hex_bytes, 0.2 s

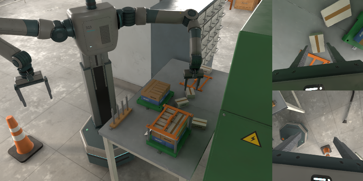R -581 787 970, 0 100 0, -90 0 -43, 128. L 350 1004 1312, 0 99 16, -100 0 1, 70. Base. Camera 1070, -3 61 79, 100 4 0

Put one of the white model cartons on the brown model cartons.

80080080080080080000081A8078CF80080080073B800800800
